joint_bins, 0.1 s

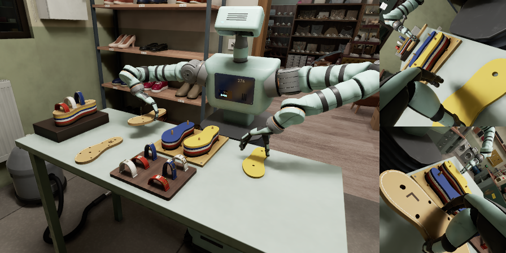R joints 2 80 17 124 144 -94 -31, 348 -315 81, 4 0 -100, -1 100 0, 63, tips 13 2 104, 17 76 105, 3 79 105. L joints 106 94 -109 140 119 -35 -34, 344 181 49, 5 -1 -100, 0 100 -1, 81, tips 12 7 104, 18 -86 105, 4 -86 105. Torso joints 170. Base. Camera 1148 336 473, -81 -44 -40, -49 87 3

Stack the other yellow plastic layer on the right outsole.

149 129 109 137 119 138 142 152 128 128 128 128 128 128 128 128 128 125 127 126 128 124 131 127 254 128 128 128 128 128 128 128 128 128 128 128 128 128
